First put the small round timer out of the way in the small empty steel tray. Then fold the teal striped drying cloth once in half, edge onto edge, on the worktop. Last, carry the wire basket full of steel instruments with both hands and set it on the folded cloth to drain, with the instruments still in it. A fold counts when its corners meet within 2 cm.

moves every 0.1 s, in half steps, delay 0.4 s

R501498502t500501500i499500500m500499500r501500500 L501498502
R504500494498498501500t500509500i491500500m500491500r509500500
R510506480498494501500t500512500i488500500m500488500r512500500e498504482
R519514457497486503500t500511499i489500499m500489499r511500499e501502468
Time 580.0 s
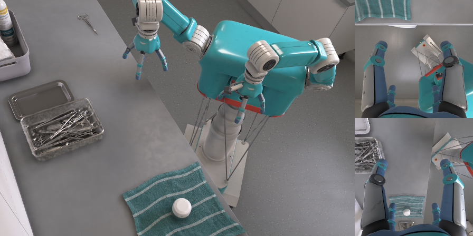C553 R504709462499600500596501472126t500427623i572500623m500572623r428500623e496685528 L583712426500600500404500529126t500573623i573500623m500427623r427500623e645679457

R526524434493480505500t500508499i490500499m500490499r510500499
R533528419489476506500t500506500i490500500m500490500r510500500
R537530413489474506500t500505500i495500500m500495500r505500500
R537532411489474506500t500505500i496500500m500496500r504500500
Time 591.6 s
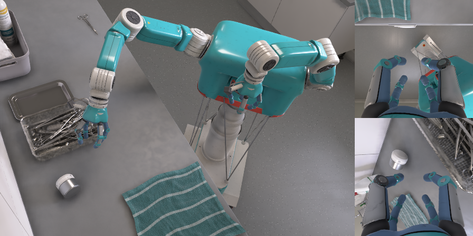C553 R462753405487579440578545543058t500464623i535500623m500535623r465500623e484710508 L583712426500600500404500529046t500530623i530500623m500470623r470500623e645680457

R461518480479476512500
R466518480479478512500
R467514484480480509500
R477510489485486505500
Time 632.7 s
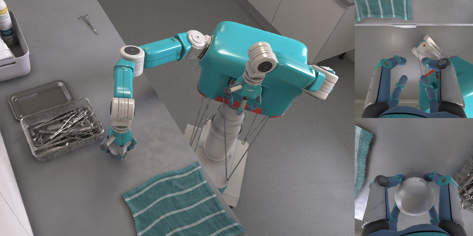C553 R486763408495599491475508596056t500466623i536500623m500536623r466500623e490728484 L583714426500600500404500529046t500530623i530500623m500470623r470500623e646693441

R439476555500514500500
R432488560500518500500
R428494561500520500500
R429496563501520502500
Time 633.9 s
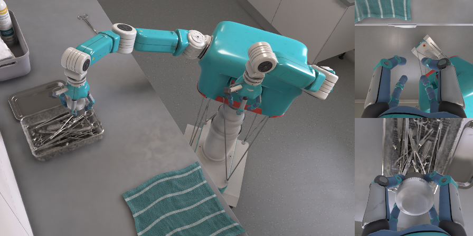C553 R443750443492599493508508599056t500466623i536500623m500536623r466500623e480723506 L583714426500600500404500529046t500530623i530500623m500470623r470500623e646693441

R441510550500510500500
R450518545
R458520538501502502500
R469516528
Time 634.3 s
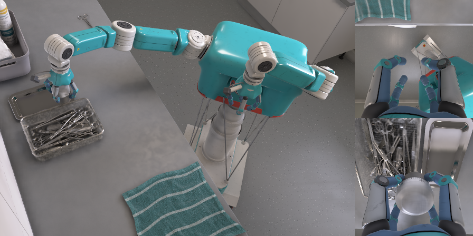C553 R427751456491599494521507597056t500466623i536500623m500536623r466500623e480722508 L583714426500600500404500529046t500530623i530500623m500470623r470500623e646693441

R481508517
R493500509
hold
hold
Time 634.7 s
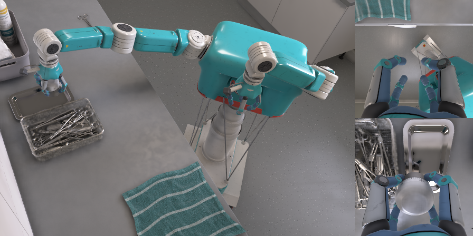C553 R417756464491599495524507597056t500466623i536500623m500536623r466500623e481723504 L583714426500600500404500529046t500530623i530500623m500470623r470500623e646693441

R501496502
R501498502
R498504505
R495512510
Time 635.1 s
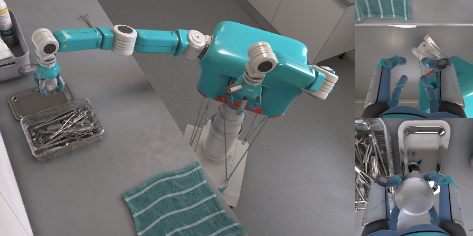C553 R416756465490599495524507597056t500466623i536500623m500536623r466500623e481723503 L583714426500600500404500529046t500530623i530500623m500470623r470500623e646693441

R491526518
R489538523
R490540525
R490538520
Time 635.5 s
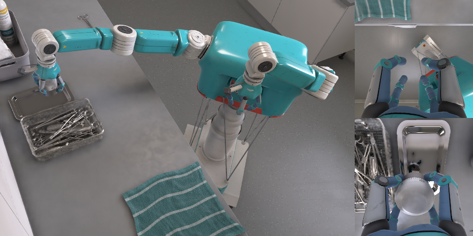C553 R415758465490599495524507597056t500466623i536500623m500536623r466500623e480724505 L583714426500600500404500529046t500530623i530500623m500470623r470500623e646693441

R494530513
R498524507
R499520504
R501516502
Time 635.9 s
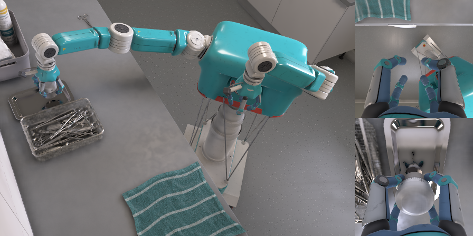C553 R413768470491599495524507597056t500466623i536500623m500536623r466500623e477729513 L583714426500600500404500529046t500530623i530500623m500470623r470500623e646693441

R501510502
R501504502
R501500502
hold
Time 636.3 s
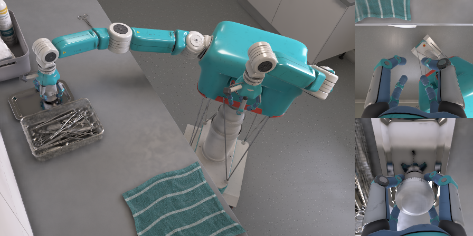C553 R413774470491599495524507597056t500466623i536500623m500536623r466500623e476732515 L583714426500600500404500529046t500530623i530500623m500470623r470500623e646693441

hold
hold
Rt500509498i488500498m500487497r512500497
Rt500499500i499500500m500499500r501500500
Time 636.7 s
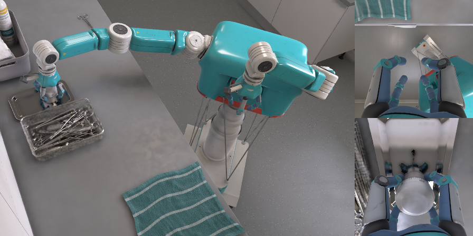C553 R413775471491599495524507597056t500466623i536500623m500536623r466500623e476732516 L583714426500600500404500529046t500530623i530500623m500470623r470500623e646693441

Rt500499500i501500500m500501500r499500500
Rt500498500i502500500m500503500r498500500
Rt500497500i503500500m500503500r497500500
Rt500492500i508500500m500507500r491500500
Rt500488500i511500500m500510500r488500500
Ri508500500
hold
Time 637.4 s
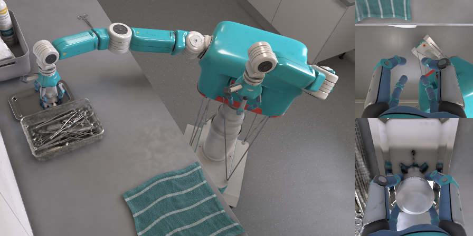C553 R413775471491599495524507597062t500463623i539500623m500539623r464500623e476732515 L583714426500600500404500529046t500530623i530500623m500470623r470500623e646693441

hold
hold
hold
R501484502t500509500i492500500m500492500r508500500 L497502499500504500500
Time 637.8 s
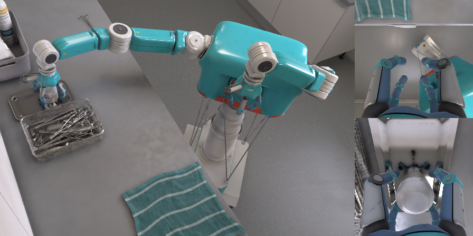C553 R413775471491599495524507597083t500452623i548500623m500548623r452500623e476732515 L583714426500600500404500529046t500530623i530500623m500470623r470500623e646693441

R503466501t500512500i488500500m500488500r512500500 L494508496498510501500
R504442499498500501500t500512500i488500500m500488500r512500500 L490516491496518501500e502500499
R508422493t500512500i488500500m500488500r512500500 L489524487496526501500e502498499
R522418478497500503500t500503499i495500499m500495499r505500499 L487528486494530500500e501502497
R535428460498500507500t500514496i480500494m500480494r520500494 L485530482494532500500e498508494
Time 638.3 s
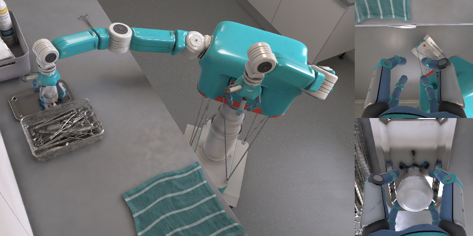C553 R413771471491599495524507597070t500459623i542500623m500543623r458500623e476731515 L582715426500600499405500532046t500530623i530500623m500470623r470500623e646694441

R547442448497500510500t500523491i468500486m500468486r532500486 L483532483494532502500
R560458435495500510500t500501500i498500500m500498500r502500500 L483532483494530502500
R567476426493500509500t500492504i511500505m500511505r489500505 L483530483494530502500
R568488421493500509500t500488505r483500507 L484530484494532502500
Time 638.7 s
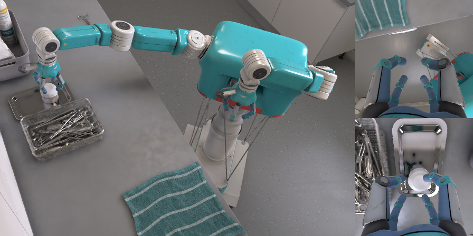C553 R417755465488599493523510597047t500470622i530500622m500530622r470500622e478724512 L579721422499600495415501552046t500530623i530500623m500470623r470500623e646694440

R570496421494500508500 L484530484494532502500
R572496420494500508500 L483530483494530502500
R570496421493500511500 L483530483492530503500
R570498421493500511500 L484530484494532502500
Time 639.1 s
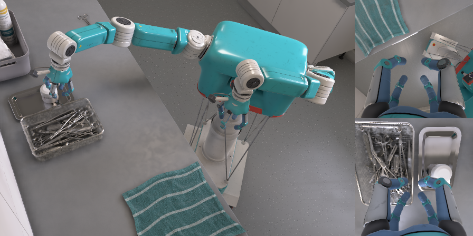C553 R431749449480597488523516596041t500472623i526500622m500527622r474500622e478723513 L575729418496600492430503571046t500530623i530500623m500470623r470500623e645698437

R572498420494500508500 L486530484494530502500
R571498418494500508500 L483530483494530502500
R570498421494500508500 L483530483494532502500
R570498423495500510500e530494439 L484530484494532502500
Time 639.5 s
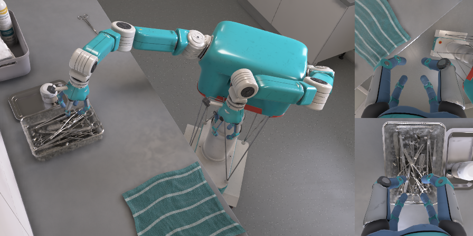C553 R447749432473595484521522595045t500471623i529500623m500529623r471500623e480723506 L571736414492599489449505586046t500530623i530500623m500470623r470500623e644702435

R572498422493500511500 L484530484492530503500
R572496420493500509500 L485530482492530503500
R570498421494500508500 L485532482494532500500
R570498423495500510500 L483530483494530502500
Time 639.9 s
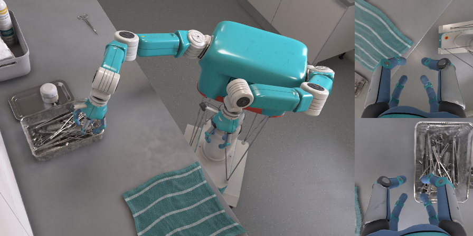C553 R463749414467592480520527594045t500471623i529500623m500530623r471500623e486723493 L567744409488598487470509595046t500530623i530500623m500470623r470500623e643707433

R570502423495500510500 L484530484494530502500
R567508426494500508500 L484530484494532502500
R566518428494500508500 L484530484494530502500
R563528432494500508500 L487526486494528502500
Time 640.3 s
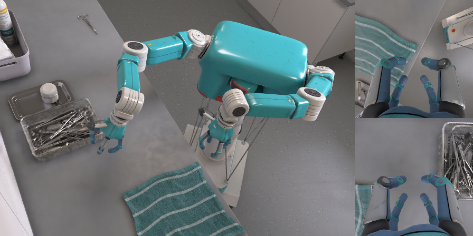C553 R479749396460589476517533593045t500471623i529500623m500530623r470500623e496723478 L564751405484598486493513599046t500530623i530500623m500470623r470500623e642712431

R558532435496500506500 L490518489496520501500
R552530442496500506500 L494510494498512501500
R541522458 L497504499498506501500
R525512474497498503500 L500498500
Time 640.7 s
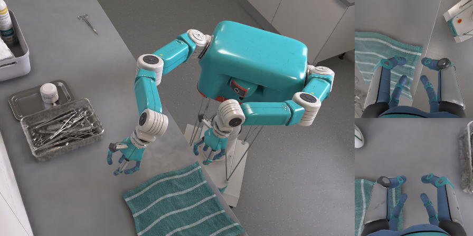C553 R493754379455585473515537592045t500471623i529500623m500530623r470500623e512725464 L560758401479597486516517597046t500530623i530500623m500470623r470500623e640717430

R511504490
hold
hold
hold
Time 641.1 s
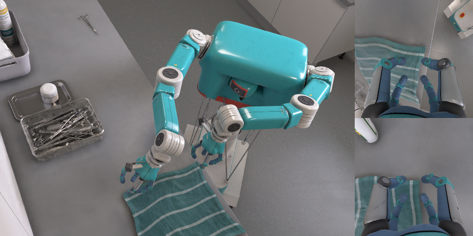C553 R502759369452583471514540591045t500471623i529500623m500530623r470500623e527728456 L559760400478597486522519596046t500530623i530500623m500470623r470500623e639719430

R501496502
hold
R503496501 L501496504
L501494504
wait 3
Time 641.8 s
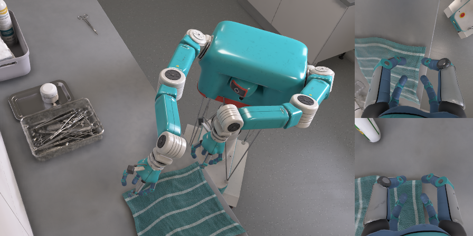C553 R503760369452583471514540591045t500471623i529500623m500530623r470500623e528728456 L559760400478597486522519596046t500530623i530500623m500470623r470500623e639719430

R498506501 L498506501
R493516498 L493518498
R488530496 L483534495499500503500
R485540494 L479546495497500503500
R483544495 L482548496497500503500
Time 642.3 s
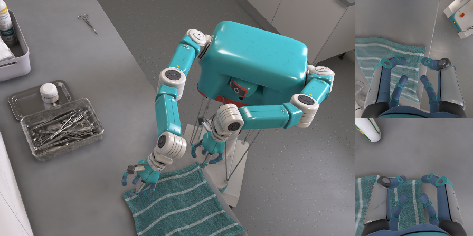C553 R503760368452583470514540591045t500471623i529500623m500530623r470500623e528728456 L559760400478597486522519596046t500530623i530500623m500470623r470500623e639719430

R486540496 L485544494
R495532498 L491534499499500503500
R498524501 L496524501
R499514503 L501514502
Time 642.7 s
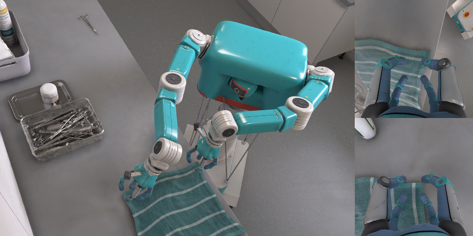C553 R499769367452583471514540591045t500471623i529500623m500530623r470500623e529733455 L555770399476596485521520596046t500530623i530500623m500470623r470500623e636724430

R499506503 L501508502
R501504502
L501500502
hold
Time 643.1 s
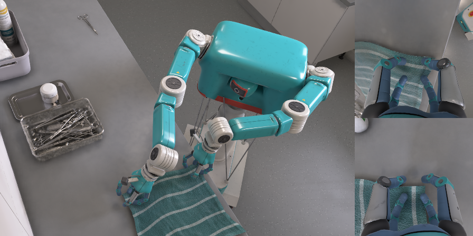C553 R499775366452583470513540591045t500471623i529500623m500529623r471500623e529736455 L554776398475596484521521596046t500530623i530500623m500470623r470500623e636728430

hold
Rm500502501r498500501 L500500500
L500502500t500501500
Rm500503501
Rr497500501
hold
Lt500501501
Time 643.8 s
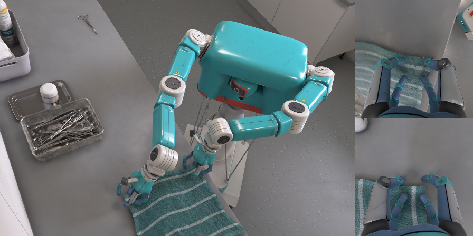C553 R499775366452583470514540591044t500471623i529500623m500528623r472500623e529736455 L554777398475596484521521596045t500529623i530500623m500470623r471500623e636728430

Rt500504500i496500500m500497501r502500501 Lt500497501i495500500m500505500r503500501
Rt500505500i495500500m500496500r504500500 Lt500496500r504500500
R501502502t500505500i495500500m500495500r504500500 L501502502t500495500i495500500m500505500r505500500
R501502504t500505500i495500500m500495500r505500500 L501502504t500495500i494500500m500506500r505500500
R501502504t500505500i495500500m500496500 L503500503t500496500i495500500m500505500r504500500
R503502503t500505500i495500500m500496501r504500501 L503500503t500496501i494500500m500506500r504500501
R503502503501500502500t500505500i495500500m500496501r504500501 L503500503t500496501i494500500m500506500r504500501
R503502503t500505500i494500500m500496501r504500501 L503500503t500496500i494500500m500506500r504500500
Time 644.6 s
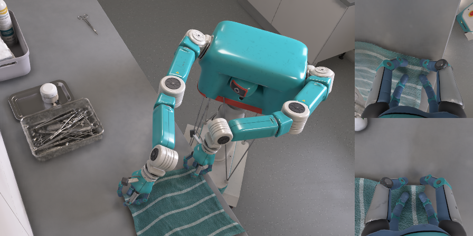C553 R499776367452583470514540591033t500476623i524500623m500523623r477500623e528736455 L554777399475596484521521596034t500523623i524500623m500476623r477500623e636728429

R503502503t500505500i494500500m500495500r505500500 L503502503t500495500i494500500m500506500r505500500
R501502504t500505500i494500500m500494500r505500500 L503502503t500495500i494500500m500506500r505500500
R501504504t500505500i494500500m500494500r505500500 L503500503t500495500i494500499m500506499r504500500
R503504503t500505500i494500499m500494499r505500500 L503500503t500495500i494500499m500506499r504500500
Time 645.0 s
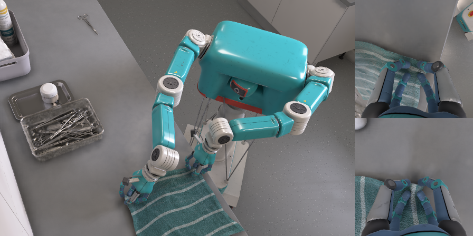C553 R500776367452582471513540591021t500483623i518500623m500517623r482500623e527737455 L555777399475596484521521596021t500517623i518500624m500482624r482500623e638728428

R503504503t500505500i494500499m500493499r505500500 L505500502t500495500i494500499m500506499r504500500
R502504506t500505500i494500500m500493499r505500500 L505500502t500495500i495500500m500505500r504500500
R502504506t500505500i495500500r506500500 L505502502t500494500i494500500m500506500r505500500
R503506503t500506500i494500500m500496499r505500500 Lt500498499i493500499m500507499r506500500
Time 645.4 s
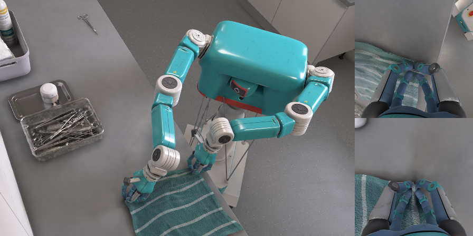C553 R500777367452582470513540591010t500489623i512500624m500512624r488500623e525737456 L555778400475596484521521596009t500511623i511500623m500489623r487500623e639728428

R503506503t500506499i492500501m500497498r502500499 L503504503i491500500m500510500r502500499
Rt500507499i491500500 L503504503i489500499m500511499
Rt500508496i485500495m500488495r511500495 Lt500492496i484500494m500517494r510500495
Rt500518488i473500479m500473483r527500483 Lt500481489i473500478m500528478r525500484
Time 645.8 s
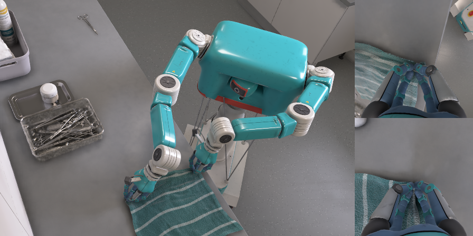C553 R501777368452582470513540590004t500494624i508500625m500511625r489500625e524737456 L556778400475595484521521595006t500510625i509500625m500490625r488500625e640728427

Rt500527478i461500462m500462469r538500469 Lt500473480i462500461m500539461r536500470
Rt500530474i458500456m500459462r540500462 Lt500471477i459500456m500541455r539500465
Rt500529475i459500458r539500463 Li461500459m500539458
Rm500460463 Li462500460m500539459
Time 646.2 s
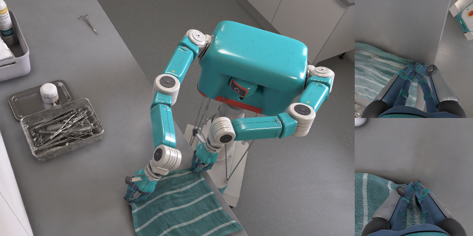C553 R501777368452582470513540591001t500496625i506500627m500510624r490500624e524737456 L557778400475595484521521595003t500509624i507500627m500493628r489500624e640728427

R498504501r538500464
R498502501 L501500502
R499498503501500497500 L499496503
R498490505t500528476 L498486505
R496480508501500497500 L496476506
R497472510501500497500 L496470508
R499468509501500497500 L497468510499500503500
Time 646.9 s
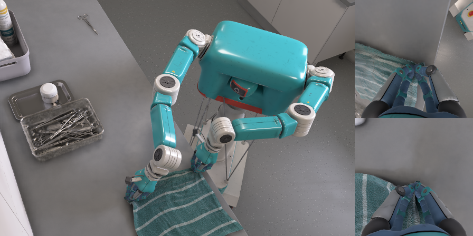C553 R501777368452583471513540591000t500497623i505500626m500510624r492500624e524737456 L556778400475596484521521596000t500508623i506500625m500494625r490500623e640727427

R499468509501500496500 L496468508
R497472510 L494470506
R496478508501500497500 L494476506
R500482506 L498482505
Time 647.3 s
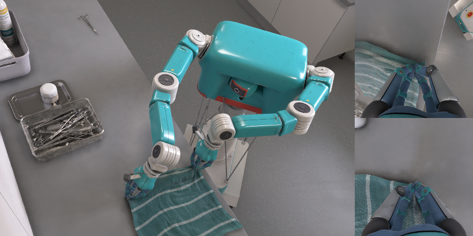C553 R501772370454584472514538591000t500497623i505500626m500509624r492500624e522734457 L555772401474595484521521595000t500508623i506500625m500494625r490500623e640725428

R503488503502500499500 L501488502
L501494502498500501500
hold
hold
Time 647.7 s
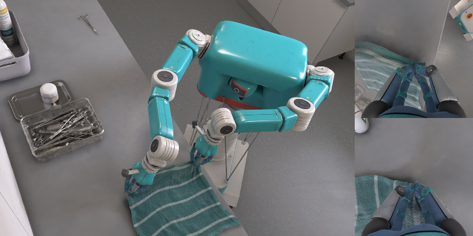C553 R500768371456585473515537592000t500497623i505500626m500509624r492500623e521732458 L554768402474595484521522595000t500508623i506500625m500494625r490500623e638723429

hold
hold
R499496503 L501496504
R496496508 L496496508499500503500
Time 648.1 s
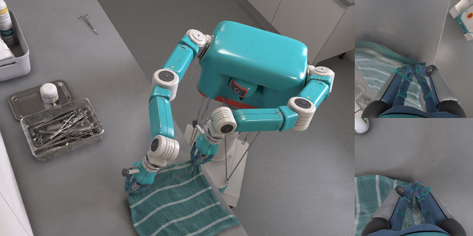C553 R500767371456585473515537592000t500497623i505500626m500509624r492500623e522731458 L554767402474595483521522595000t500508623i506500625m500494625r490500623e639722429

R493494515 L492494513498500505500
R487490524 L487490524496500506500
R481486530499500498500 L481486532494500508500
R476484536 L479486537493500511500
R477486538 L476488536492500513500
R477486538502500499500 L476486536492500513500
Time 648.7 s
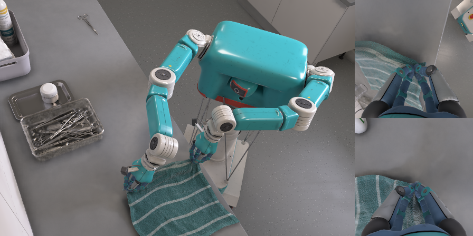C553 R498767374456585473515537592000t500497623i505500626m500509624r492500623e517731460 L553766405471594482520525595000t500508623i506500625m500494625r490500623e639721429

R477482538 L477484538494500513500
R480478534501500497500 L478480535494500513500
R483474531 L481476530491500511500
R484468527 L484468527493500511500
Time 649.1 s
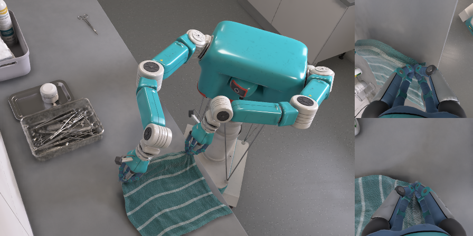C553 R493764381456586473515536592000t500497623i505500626m500509624r492500623e506730467 L547764412463590476517532593000t500508623i505500625m500494625r491500623e640719430

R485462524 L488464525493500511500
R486458522 L489460523493500511500r537500466
R488458521 L488460521493502511500
R488462521 L488462521493502511500
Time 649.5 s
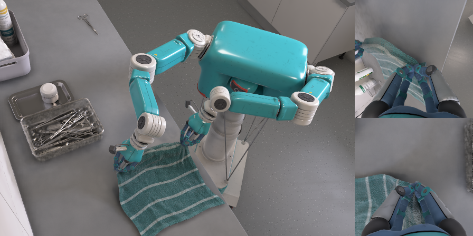C553 R489759388457587474515535592000t500497623i505500626m500509624r492500623e500727473 L542759419455585472514538592000t500508623i505500625m500494625r491500623e639715431

R489464518 L488464521495500510500
R493472515 L491472516496500508500e495498504
R495482510 L495482510e496508499
R496490506 L499492504498500501500e497506499
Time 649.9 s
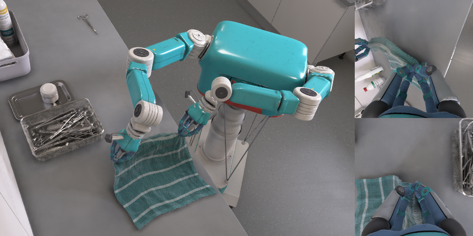C553 R486751392457587474515535592000t500497623i505500626m500509624r492500623e498723476 L540751423448579468511544589000t500508623i505500625m500494625r491500623e640711433

hold
hold
hold
L501498502
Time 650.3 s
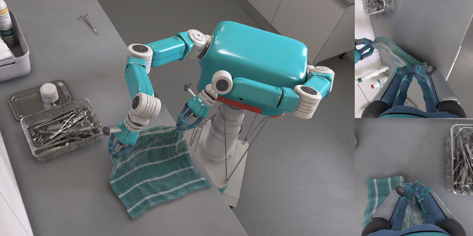C553 R484747394457587474515535592000t500497623i505500626m500509624r492500623e497722478 L538747425446577466510546589000t500508623i505500625m500494625r491500623e639711433

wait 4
R504498499 L503498497502500499500
R507498491 L507498489503500497500
R511500483 L514500478506500492500
R516502478 L517500471506500487500
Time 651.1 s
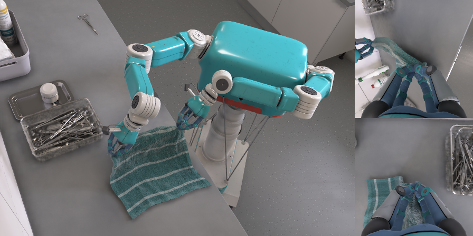C553 R484747394457587474516535592000t500497623i505500626m500509624r492500623e497721478 L538747425446577466510546588000t500508623i505500625m500494625r491500623e639711433

R517504475 L520502467508500487500
R516506473 L520506467508500487500
R516512473 L519512468506500487500
R517518475 L517518471507500489500
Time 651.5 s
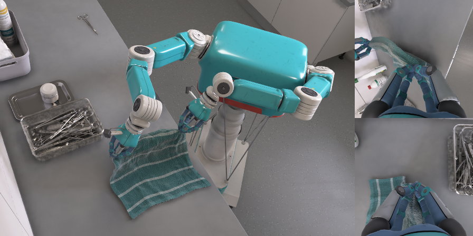C553 R486748391457587474516535592000t500497623i505500626m500509624r492500623e500722474 L541747421450581469512541590000t500508623i505500625m500494625r491500623e639712433

R517524475 L518524473507500489500
R517528475 L517526475507500489500
R517528475498500501500 L515528476505500490500
R515528476 L515528476505500490500
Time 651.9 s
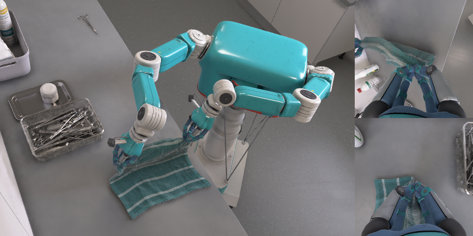C553 R490751385457587474516535592000t500497623i505500626m500509624r492500623e506723469 L545751413458587474516535592000t500508623i505500625m500494625r491500623e639715432

R517528475 L517526475505498490500
R517528475 L517528475505498490500
R517528475 L515528476506500492500
R517526477499500503500 L517526475504500492500
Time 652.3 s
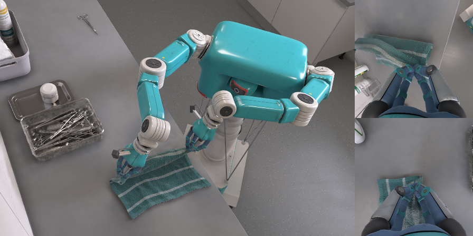C553 R493758379457586474516536592000t500497623i505500626m500509624r492500623e512726464 L549758408466591479519529594000t500508623i505500625m500494625r490500623e638719431

R517524477 L517526475504500492500m500539460
R514524478 L514522478502500495500
R511518483 L511516483503500497500
R507508491 L509510489501500497500
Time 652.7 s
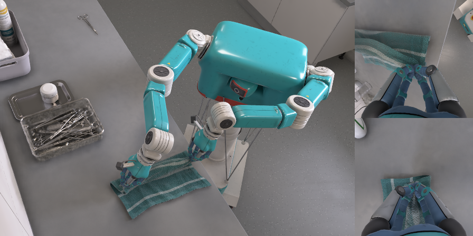C553 R497765373457586473515536592000t500497623i505500626m500509624r492500623e519730459 L552765402472594482520524595000t500508623i505500625m500494625r490500623e637723430

R503502497
hold
R503496501
hold
